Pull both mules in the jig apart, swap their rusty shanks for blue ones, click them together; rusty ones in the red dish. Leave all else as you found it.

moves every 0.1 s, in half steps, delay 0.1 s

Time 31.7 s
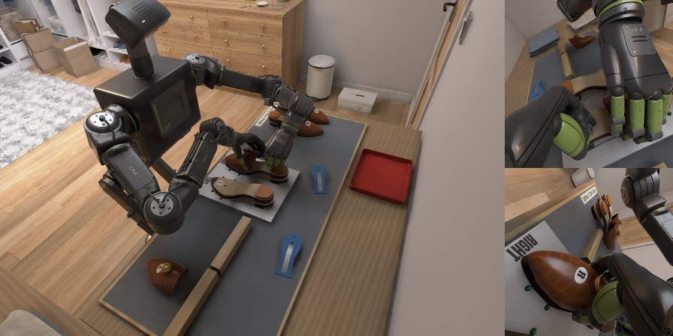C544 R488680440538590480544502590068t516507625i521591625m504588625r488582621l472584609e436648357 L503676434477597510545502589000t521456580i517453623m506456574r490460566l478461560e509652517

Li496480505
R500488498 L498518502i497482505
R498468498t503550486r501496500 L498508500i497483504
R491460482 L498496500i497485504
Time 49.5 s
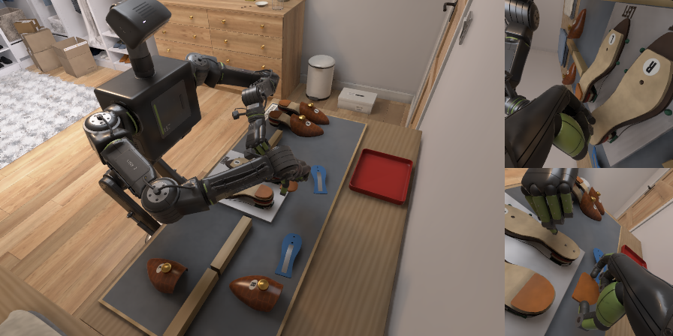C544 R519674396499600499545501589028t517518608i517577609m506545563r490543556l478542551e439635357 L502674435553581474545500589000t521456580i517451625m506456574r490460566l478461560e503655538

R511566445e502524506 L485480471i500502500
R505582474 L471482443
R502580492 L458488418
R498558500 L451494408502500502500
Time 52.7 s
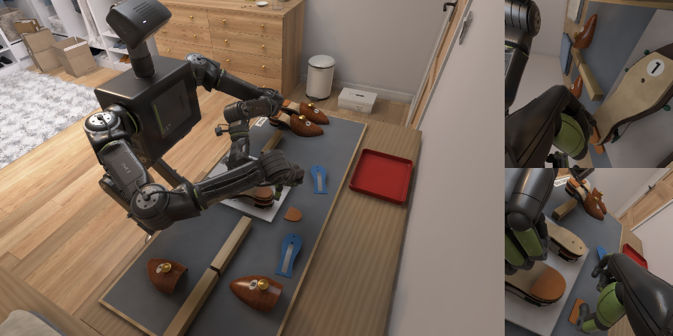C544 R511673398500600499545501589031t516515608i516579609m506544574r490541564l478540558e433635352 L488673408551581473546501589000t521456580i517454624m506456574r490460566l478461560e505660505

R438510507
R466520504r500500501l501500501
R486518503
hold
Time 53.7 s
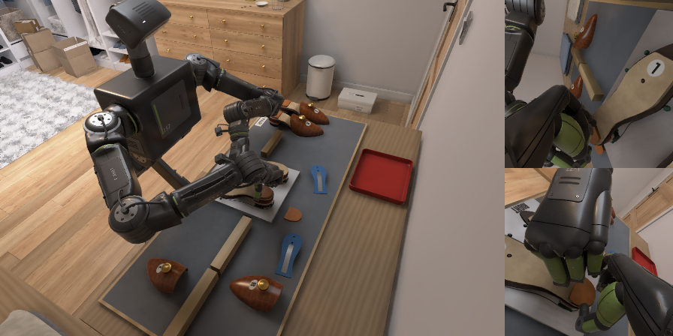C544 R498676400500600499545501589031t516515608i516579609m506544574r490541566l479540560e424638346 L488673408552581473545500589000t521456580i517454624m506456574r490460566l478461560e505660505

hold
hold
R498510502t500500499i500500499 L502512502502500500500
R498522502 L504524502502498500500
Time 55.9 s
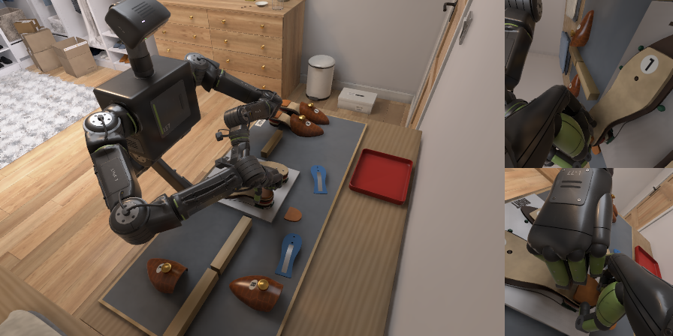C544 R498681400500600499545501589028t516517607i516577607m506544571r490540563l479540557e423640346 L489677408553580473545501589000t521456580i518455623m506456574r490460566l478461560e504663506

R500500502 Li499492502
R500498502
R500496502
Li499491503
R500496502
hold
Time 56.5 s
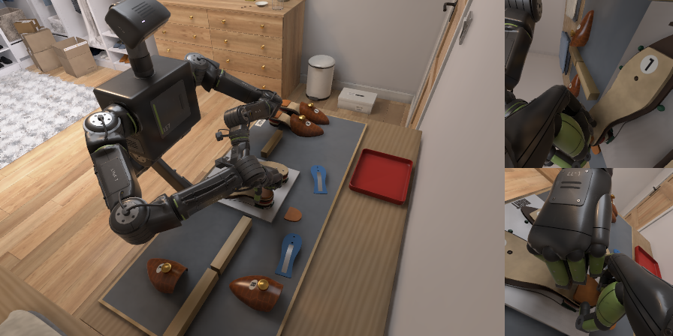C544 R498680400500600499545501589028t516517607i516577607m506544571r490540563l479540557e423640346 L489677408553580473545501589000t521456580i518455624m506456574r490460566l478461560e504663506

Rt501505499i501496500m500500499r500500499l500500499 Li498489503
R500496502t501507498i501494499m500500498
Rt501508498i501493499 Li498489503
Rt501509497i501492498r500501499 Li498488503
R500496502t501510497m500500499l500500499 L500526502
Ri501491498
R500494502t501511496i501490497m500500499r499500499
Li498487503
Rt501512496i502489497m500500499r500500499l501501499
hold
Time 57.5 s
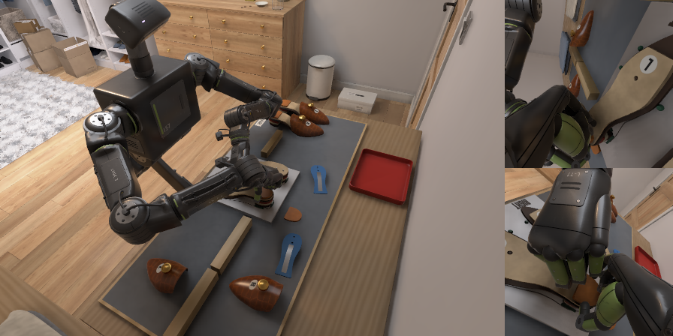C544 R498680400500600499545501589027t516517608i516576608m506544567r490542560l479541554e423640346 L489677408553581473545501589000t521456580i517454624m506456574r490460566l478461560e504662506

R500494502t501513495i502488496m500500499r500501499 Li498486503
hold
Rt501515494i502486495m500500499r500500499l500500499
R500492502 Li498485503
hold
Rt502516494i503484494m500500499r500501499
R500490502 Li498484503
Rt502518493i503483493m500500498r500501499l500501499
R500488502
R500484502t502519492i503482493r499500499
R500482502
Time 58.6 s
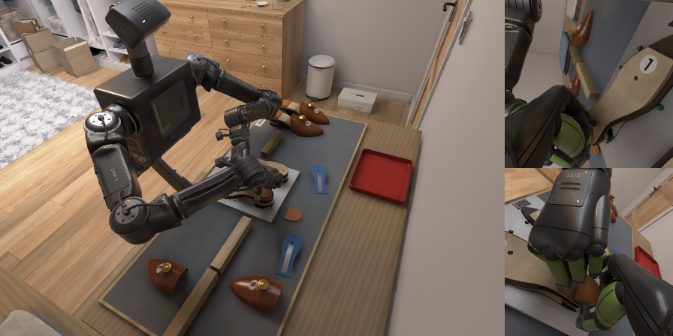C544 R498679400499600499545501589027t517518609i516577608m506544565r490542558l478541553e424640346 L489677408553581473545501589000t521456580i517454624m506456574r490460566l478461560e504662506

R500484502t501520492i503480492m500501499r500500499l500500499 Li498484503
R500492500 Li498484503
R500494498t500520491i504478490r500501499
R500496498
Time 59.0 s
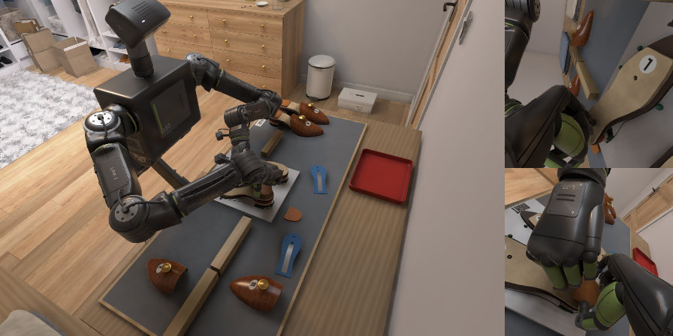C544 R498677401500600499545501589027t517519608i516577609m506545564r490543557l478541552e424638346 L489677409553580473545501589000t521456580i517453624m506456574r490460566l478461560e504663506

hold
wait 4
R502502496
hold
hold
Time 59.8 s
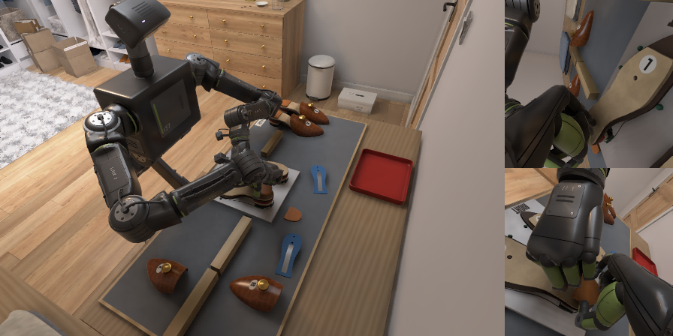C544 R498677400500600499545501589027t518519608i516578609m506545564r490543557l478541552e424639346 L489677409553580473545501589000t521456580i517453624m506456574r490460566l478461560e504663506

hold
R500486492 L498514500
R501474482 L498502500504500502500
R504478456t499521491m500500499r500500499l500500499 L498490498500500500500
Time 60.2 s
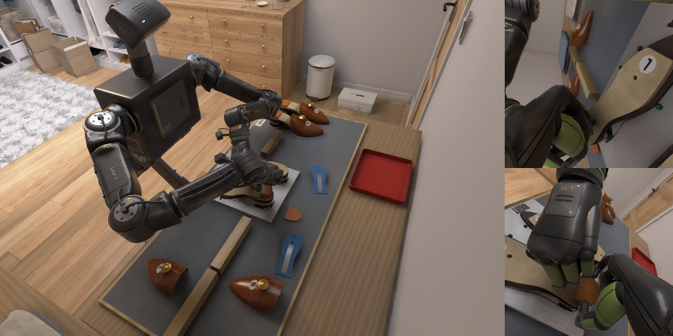C544 R498674399499600499545501589027t518519608i516578609m506545564r490543557l478541552e424637345 L489677409552581474545500589000t521456580i517449625m506456574r490460566l478461560e504662506

R505490432 L498478498
R504496412e481494489 L498466502498500500500i500499500
R503498406e486492491 L502462510500498502500i501507498
R505504404e492496494 L516470531502492510500i501508498
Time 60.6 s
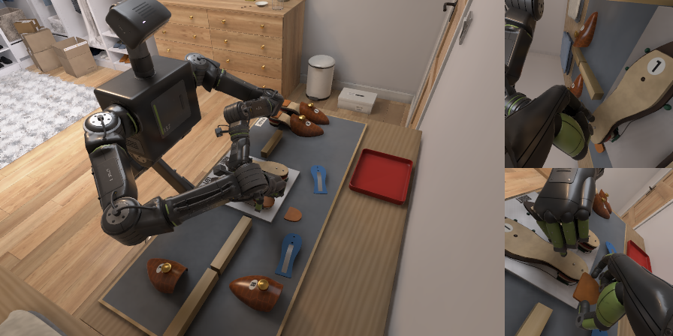C544 R499673381499600499545501589027t516519608i516578609m506545563r490543556l478541551e420636343 L489671409552581474544501590000t521456580i517447626m506456574r490460566l478461560e506659505

R508518410e496500498 L529484553505484520500i500504499
R507546432 L539494568507480526500
R504570460 L544496574507478526500
R499580484 L544496576507478528500
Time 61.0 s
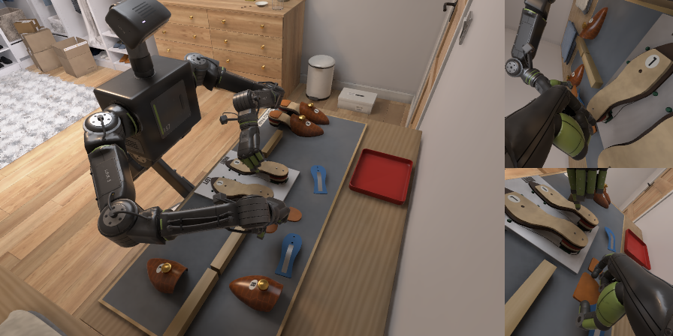C544 R500683365499600500545501589027t516519608i516578609m506545563r490543556l478541551e419639343 L497669422541590484531503595000t521456580i517452625m506456574r490460566l478461560e507657517

R498574498 L544498576509478528500i500501500
R498552502 L544498576509476528500
R500528502 L546498576509476528500
R500510502 L546498576507478528500
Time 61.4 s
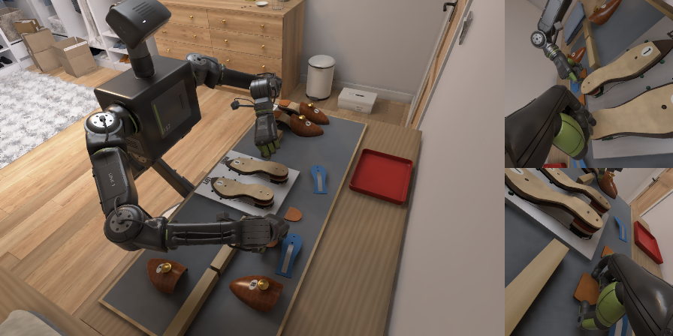C544 R500695365499600499545501590027t516519608i516578609m506545563r490543556l478541551e419645345 L506669439523597495514502599000t521456580i517453624m506456574r490460566l478461560e505654533

R498504502500500500500 L544498574507478528500
L546500574509478528500
L546500574509478528500
L546500576509478526500
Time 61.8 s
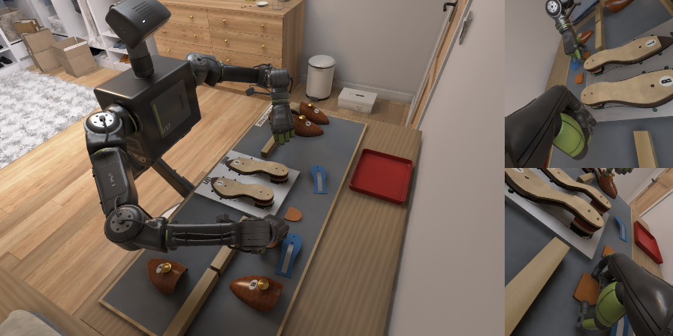C544 R500695365500600500545500590027t516519608i516578609m506545563r490543556l478541551e419645345 L515669455502600502497498600000t521456580i517453624m506456574r490460566l478461560e501651545

L542504570509478524500
L529514551507484518500
L515524527502492510500
L507518512
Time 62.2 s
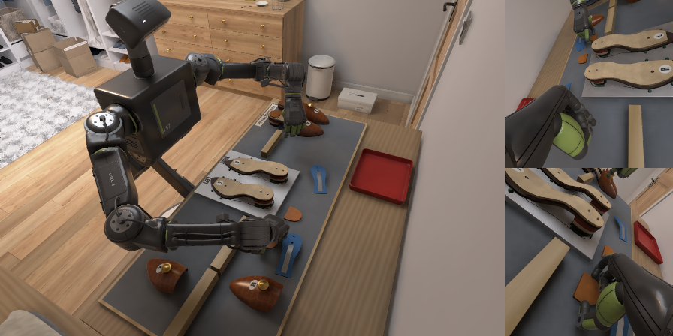C544 R500695365500600500545500590027t516519608i516578609m506545563r490543556l478541551e419645345 L521672467488599506486493599000t521456580i517453624m506456574r490460566l478461560e498649552

hold
L498498500502500500500
hold
hold
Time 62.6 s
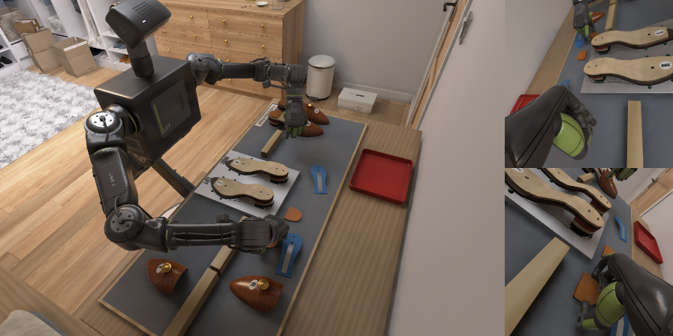C544 R500695365500600500545500590027t516519608i516578608m506545563r490543556l478541551e419645345 L521673467487599507486492599000t521456580i517453624m506456574r490460566l478461560e498649552

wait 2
L498498498
hold
L498500498
hold
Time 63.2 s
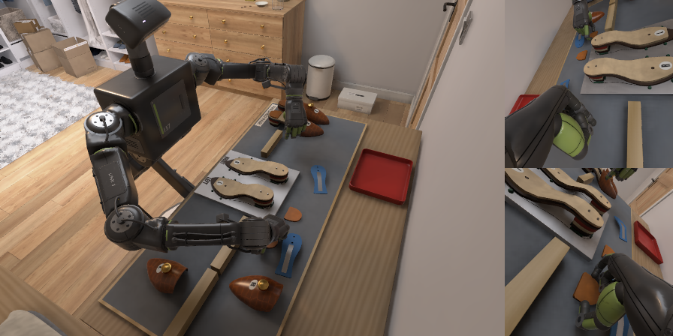C544 R500695365500600500545500590027t516519608i516578608m506545563r490543556l478541551e419645345 L521673467488599507486492599000t521456580i517453624m506456574r490460566l478461560e498649552

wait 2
Lt500500502i499497501
Lt500501515i498482504
Lt497517537i497463504
Lt495545541i499454500l501500500
Lt495551527i500460496
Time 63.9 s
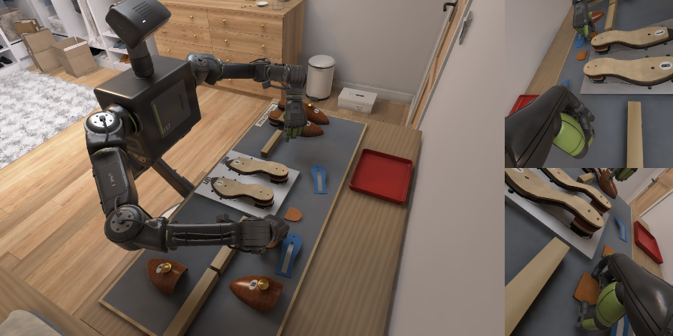C544 R500695365500600500545500590027t516519608i516578608m506545563r490543556l478541551e419645345 L521673467488599507486492599000t520458597i515435628m506456574r490460566l478461560e498649552

Lt498538508i501476495l501500500
Lt499519498
hold
hold
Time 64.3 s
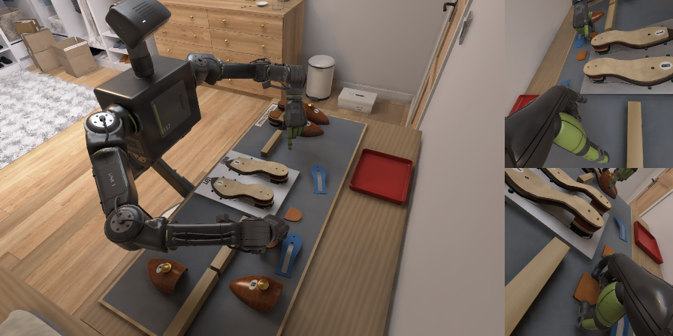C544 R500695365500600500545500590027t516519608i516578608m506545563r490543556l478541551e419645345 L521673467488599507486492599069t515510624i515395624m507456574r490460566l478461560e498649552

hold
Lt500501500
R498498500500500500500
hold
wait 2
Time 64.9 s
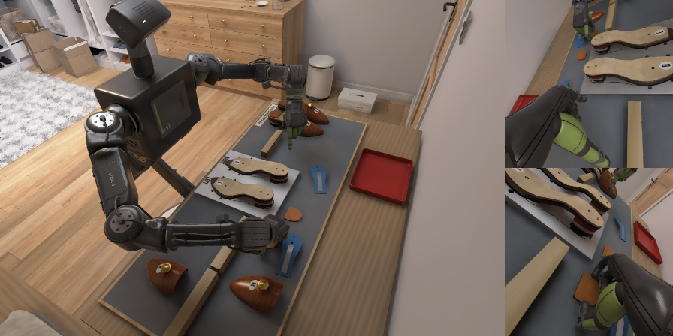C544 R500695365500600500544500590027t516519608i516578609m506545563r490543556l478541551e419645344 L521673467487599507486492599072t515512623i515395624m507456574r490460566l478461560e498649552

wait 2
Rt499521491
hold
R498498500t499515495i503483494 Lt500492502i500506502
Rt501504499i501495499 Lt500487501i500512501
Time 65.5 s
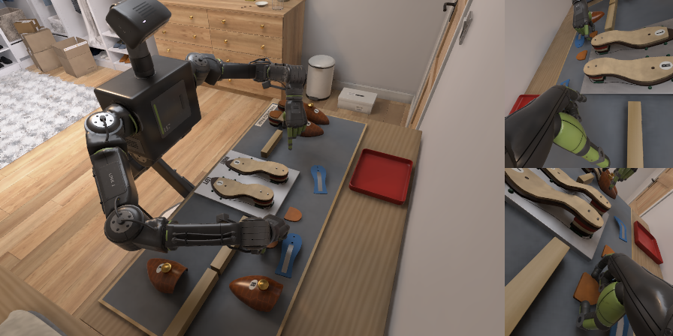C544 R500695365500600500544500590027t515519608i516578609m506545563r490543556l478541551e419645344 L521673467488599507486492599072t515512623i515395624m507456574r490460566l478461560e498649552

Rt501498500i500501502 Lt500487501i500512501
Rt500497500i499503506 Lt500490500i499511496
Ri499503505 Li499511488
Rt500498500 Lt500499498i501513483
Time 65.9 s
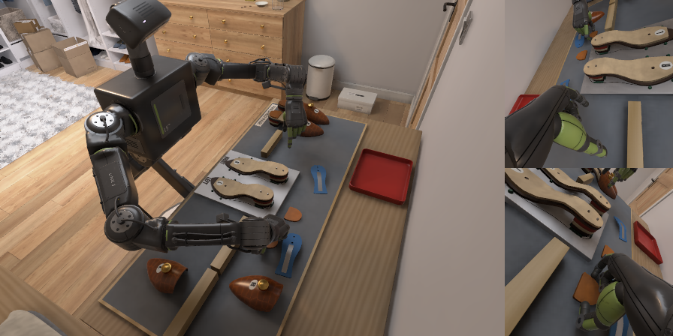C544 R500694365500600500545500590030t516517608i515580612m506545563r490543556l478541551e419645344 L521673467488599507486492599048t515497625i515411623m507456574r490460566l478461560e498649552

Lt500495493i501510486
Ri500502501 Lt501489486i501503493
Lt501489483i500502498
Lt500493492i500502500
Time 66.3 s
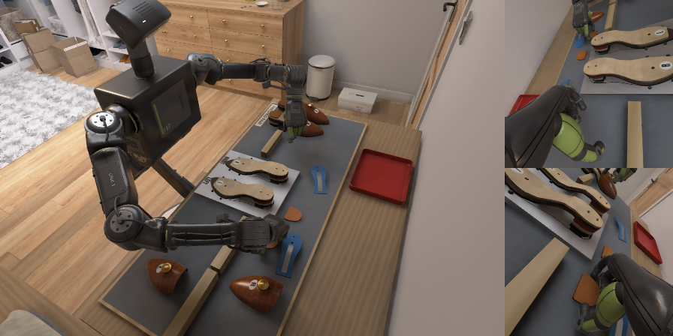C544 R500694365500600500545500590031t516516608i515580613m506545563r490543556l478541551e419645344 L521673467488599507486492599033t516488615i516423608m507456574r490460566l478461560e498649552

Ri500502502 Lt499495504i501509498m500500498r500500499l501500499
Lt499502502i500500501m499500500r500500501l501500500
Lt500498497i501503499r500499500
Lt501489492i501507497m500500498r500499498l500499498
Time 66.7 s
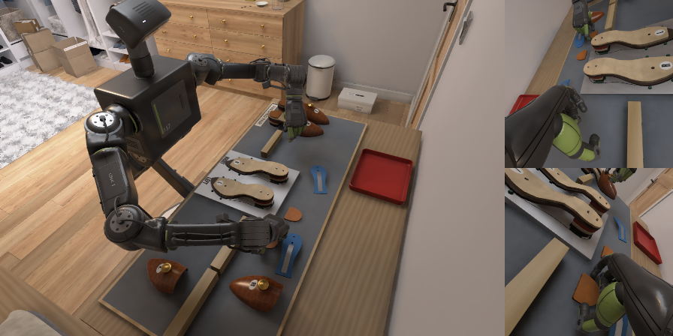C544 R500694365500600500545500590031t516516608i515580614m506545563r490543556l478541551e419645344 L521673467488599507486492599027t515484613i517427607m506456573r490460566l479461559e498649552

Ri499503501 Lt501499495i500497500m500500501r500500501l500499500
Lr500501501l500500501
R498498500 Lm500500502
R498482502i499504501
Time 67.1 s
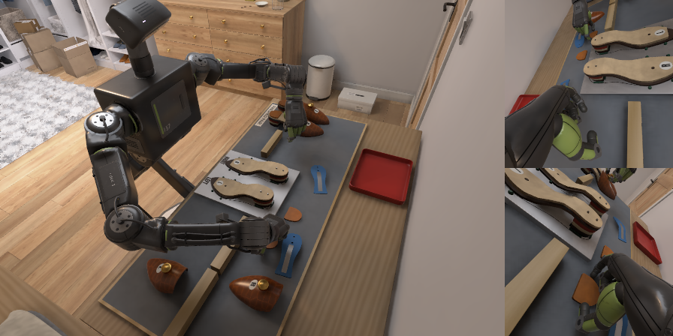C544 R500694365500600500545500590031t516516608i515580614m506545563r490543556l478541551e419645344 L521673467488599507486492599025t517481607i517425607m506456574r490460566l479461560e498649552

R498458504
R498422506498500500500t500497501i501498496m500499504r500499502l500499501
R497402514498500498500t500498501i501496494m500500506r500500504l501498505
R494412544496500492500t500499500m500500506r500499504l500499504
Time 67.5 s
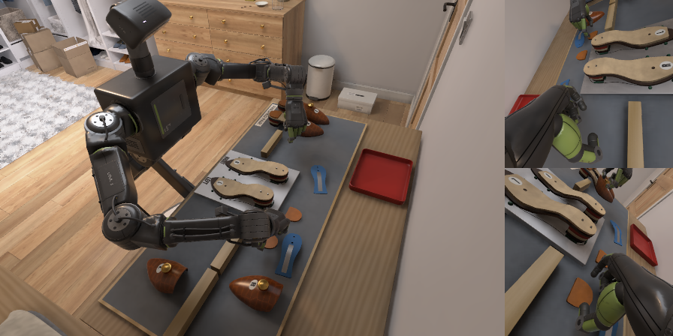C544 R500685365500600499545501590033t516515608i515583614m506545564r490543556l478541551e419641344 L521673467487599507486492599027t517482607i517424607m506456574r490460566l479461560e498649552

R492438576493500488500m500500506r500498506l501499503e488476491
R489468599491500484500i500500499m500499505r500498505l500500502
R487490609491500480500m500499504r500499504
R488500613491500478500l500500502
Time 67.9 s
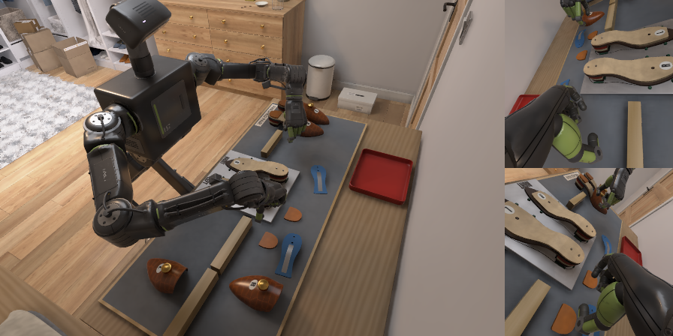C544 R499672382510599493545502589032t516514608i516579609m506544573r490540564l478540556e417636342 L521673467487599507486492599027t517482607i517424607m506456574r490460566l479461560e498649552

R488500615491500480500r500500502
R488498615491500480500l501500502
R488498613491500480500e537496518
R488500613491500480500l501500502
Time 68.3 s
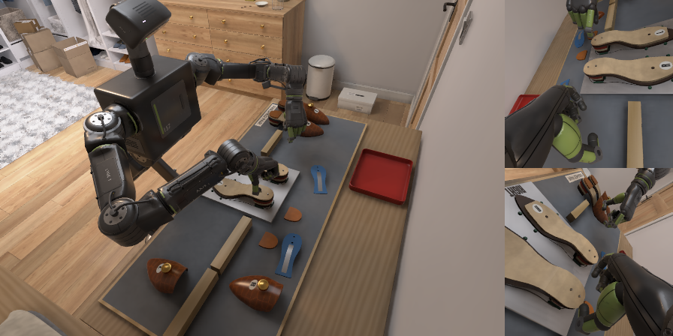C544 R498672407524596486545502589032t516514608i516579609m506543574r490540566l478539558e422637345 L521673467487599507486492599027t517482607i517424607m506456574r490460566l479461560e498649552

R487502611491500480500
R487510605493500480500
R490518591493500482500
R493532556495500488500
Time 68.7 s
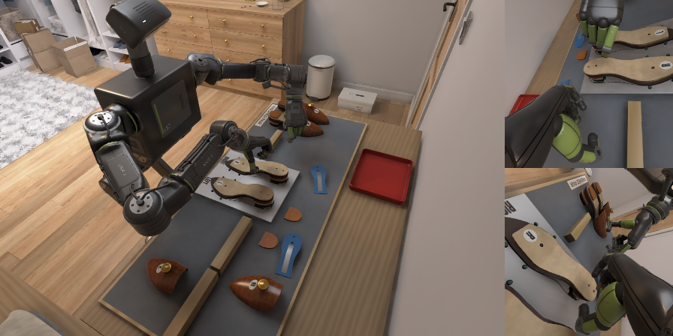C544 R497673427536591480545502589032t516514608i516579609m506543574r490540566l479539559e432638351 L521673467487599507486492599027t517482607i517424607m506456574r490460566l479461560e498649552

R495538524
R496526506
hold
hold
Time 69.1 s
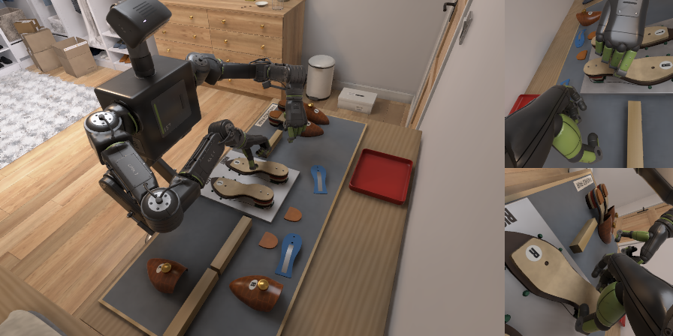C544 R496679435541589478545502589032t516514608i516579609m506543574r490540566l479539560e436643356 L521673467487599507486492599027t517482607i517424607m506456574r490460566l479461560e498649552

hold
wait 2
R498496496
hold
hold
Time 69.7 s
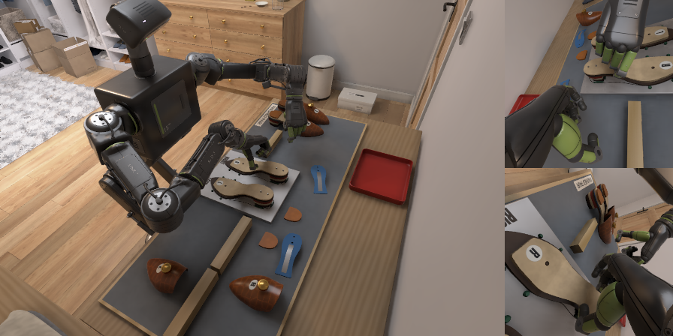C544 R496679435541589478545501589032t516514608i516579609m506543574r490540566l479539560e436643356 L521673467487599507486492599027t517482607i517424607m506456574r490460566l479461560e498649552

Rt500499501i500501502
R498510500t499497504i499504505
R496522502500498498500
R496522500t500498503i500502503
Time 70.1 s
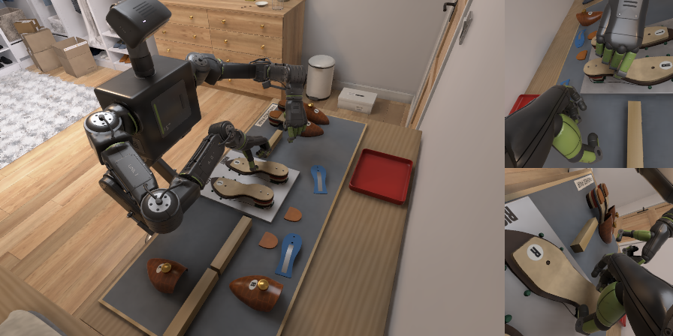C544 R496682435541588478545501589036t515512611i515583613m506543574r490540566l479539560e436645356 L521673467487599507486492599027t517482607i517424607m506456574r490460566l479461560e498649552

R498516498t500499502
R498510500
hold
hold
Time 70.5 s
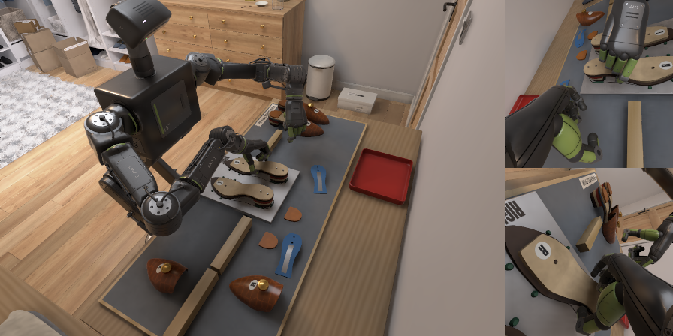C544 R496684435542588478544501590037t515511613i515583614m506543574r490540566l479539560e435646356 L521673467487599507486492599027t517482607i517424607m506456574r490460566l479461560e498649552

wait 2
Rt501504495i501495493
Rt501505493
Rt501505494i501495495
Rt499498502i500496499
Ri500498500
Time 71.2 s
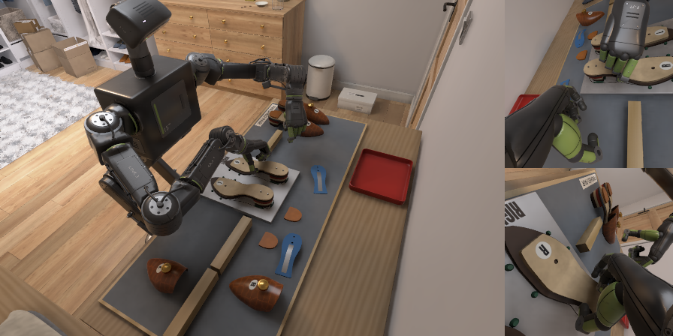C544 R496684435542588478544501590030t516516607i516578608m506543574r490540566l479539560e435646356 L521673467487599507486492599027t517482607i517424607m506456574r490460566l479461560e498649552

Rt500505499i500496499r500500499l500500499
R498498498t501508496m500500498r500500497l500500498
Ri501496498m500500497l500500497
Ri501494498m500500497r500500497
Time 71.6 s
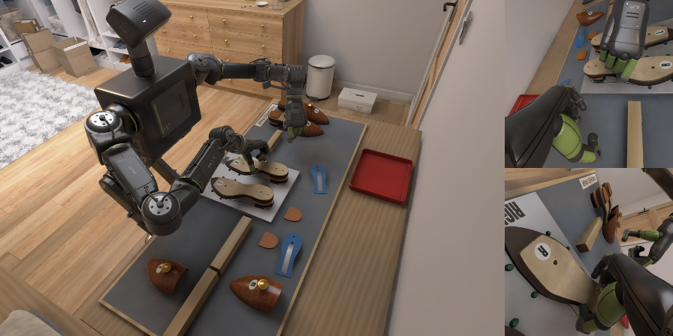C544 R496684435542588478544501590029t516516608i516577608m506543573r490540565l479539558e435646356 L521673467487599507486492599027t517482607i517424607m506456574r490460566l479461560e498649552

Ri501492498m500500497r500500497l500500498
Rt500506499m500500497r500500497l500501498
Rt500507498i501491497m500500497l500501498
Rt500508498m500500497r500501498l500501498
Rt500509498i501490497m500500497r500501498l500501498
hold
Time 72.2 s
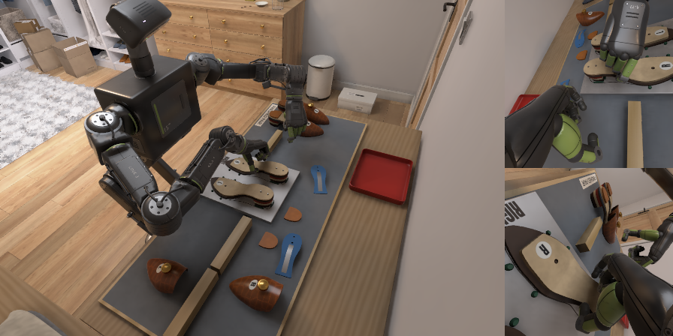C544 R496684435542588478544501590029t516516608i516577608m506544567r490541560l478541554e435646356 L521673467487599507486492599027t517482607i517424607m506456574r490460566l479461560e498649552

R498496500t501510498i502489496m500501498r500501498l500500498
R498494500
R498492498t501512498i502487496m500501498r500501498l500500499
R498486498
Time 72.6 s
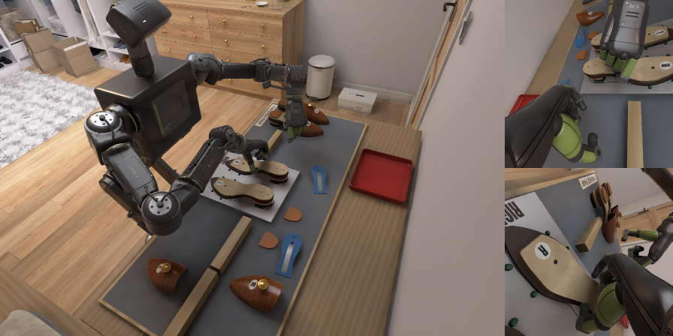C544 R496684435542588478544501590030t516515608i516577607m506545564r490542558l478541552e435646356 L521673467487599507486492599027t517482607i517424607m506456574r490460566l479461560e498649552

R496482500
R496480500i502488496m500500499r499501499l501501499
R498482500
R498488498
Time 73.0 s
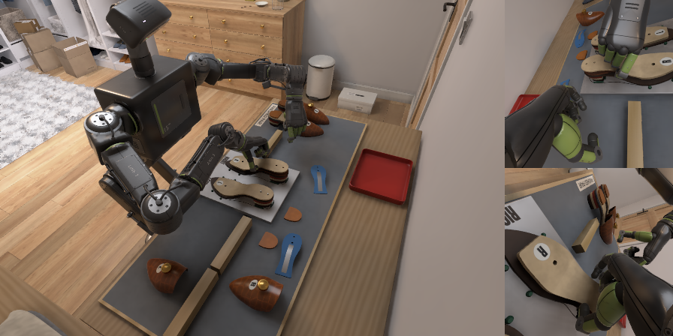C544 R496680435542588478544501590030t515515609i516576607m506545563r490543556l478542551e436644356 L521673467487599507486492599027t517482607i517424607m506456574r490460566l479461560e498649552

hold
hold
hold
R498476498
R494456492
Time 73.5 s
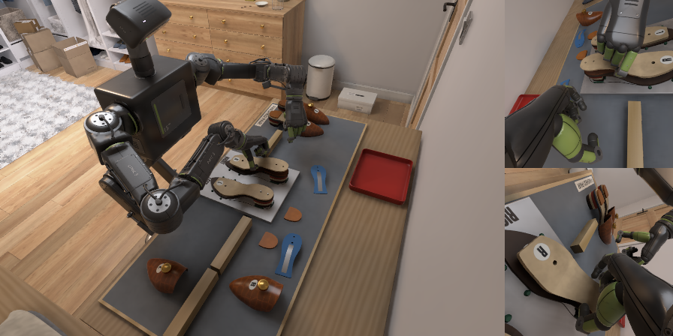C544 R496680435541588478544501590030t515515609i516576607m506545563r489543556l478542551e436643355 L521673467487599507486492599027t517482607i517424607m506456574r490460566l479461560e498649552

R480456469
R467468440
R456482416500500502500e421478440
R449492406e403482439 L498494496
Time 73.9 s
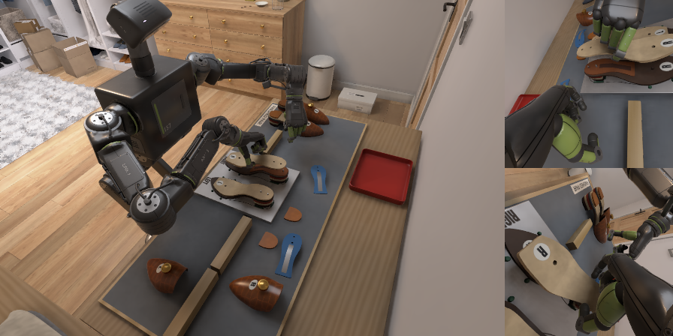C544 R492671427542588478544501590030t515515609i516576607m506545563r489543556l478542551e426638347 L521673467487599506486492599027t517482607i517424607m506456574r490460566l479461560e498649552

R449498402e391486445 L496484496500502498500
R449500402e384484454 L490474491498506496500
R449500402 L477480473496514490500
R447498402 L464494456495524484500
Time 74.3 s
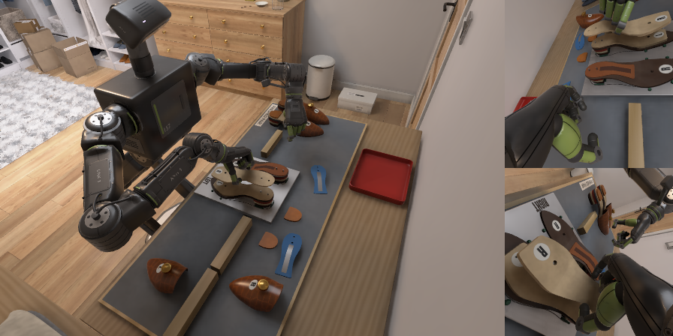C544 R481671406541589479544501590030t515515609i516576607m506545563r489543556l478542551e400634336 L520670465490599506489493599027t517482607i517424607m506456574r490460566l479461560e499649550

R449498402 L457500446493530480500
R449498400500500502500 L455502444493532478500
R449500402 L455502446493530478500
R449498402498500502500 L455502446491530478500
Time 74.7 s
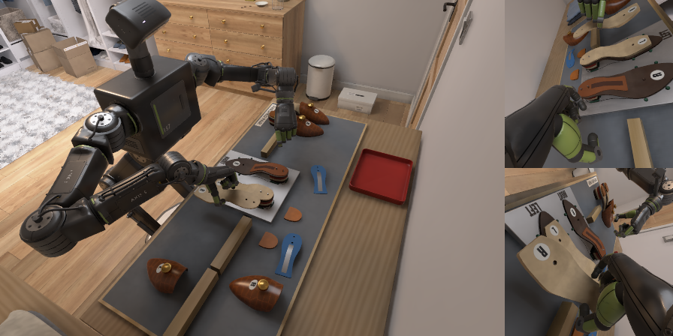C544 R471671387541589479544501590030t515515609i516576607m506545563r489543556l478542551e380632334 L513670455503600503508497600027t517482607i517424607m506456575r490460566l479461560e501652544

R449500404 L455502448491532478500
R451502406 L455504448493532480500
R456518416 L457510448493530480500
R462540430500500502500 L462518452493528480500
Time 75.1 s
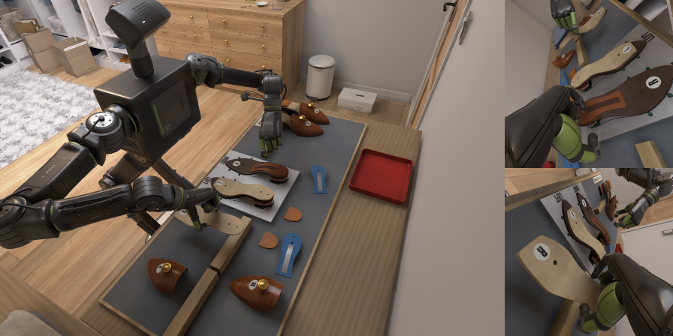C544 R459672364540589479544502590030t515515609i516576607m506545563r489543556l478542551e357627339 L503672441520598494533499594027t517482607i517424607m506456575r490460566l479461560e504656533

R478564459 L472532467493520486500
R493576486 L485540485496510494500
R500560502 L496528498498504498500
R500532504
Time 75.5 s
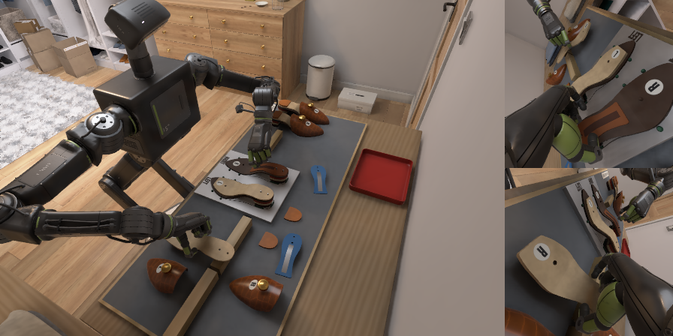C544 R455684356539590479544501590030t515515609i516576607m506545563r489543556l478542551e355627340 L498678435527595488544499590027t517482607i517424607m506456575r490460566l479461560e503660530

R498512502
hold
hold
hold
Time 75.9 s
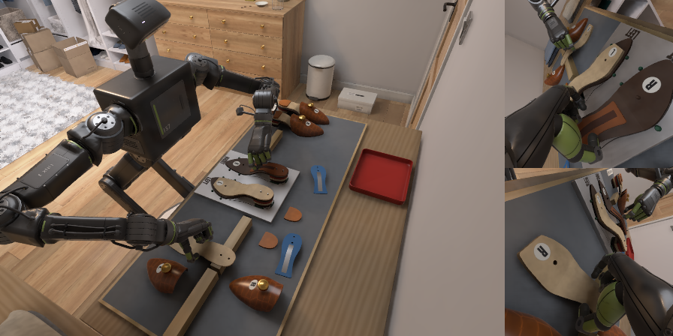C544 R454689356539589479544502590030t515515609i516576607m506545563r489543556l478542551e355628340 L498679435528595487545499589027t517482607i517424607m506456575r490460566l479461560e503660530

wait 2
R502496504 L500498504
R502496506
L500498504
hold
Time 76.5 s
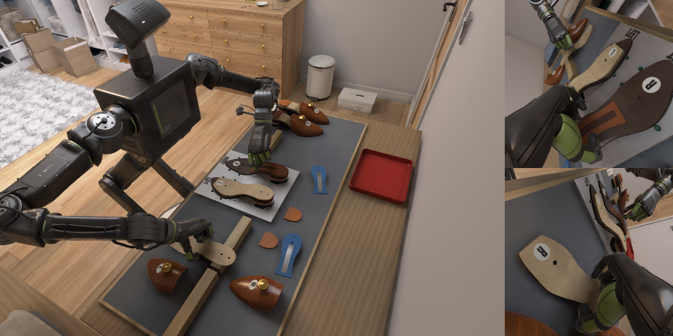C544 R455689356539589479544502590030t515515609i516576607m506545563r489543556l478542551e356628340 L499679435528595487545499589027t517482607i517424607m506456575r490460566l479461560e503660531

Rt500512498i502488495
hold
L500504502
L500516504
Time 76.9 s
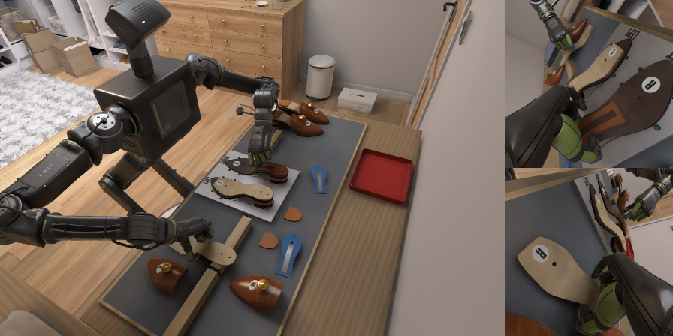C544 R455689356539589479544502590031t515514609i516576606m506545563r489543556l478542551e356628340 L499679435528595487545499589027t517482607i517424607m506456575r490460566l479461560e503660531

L500524504
L498522504
L500514502
L500506502
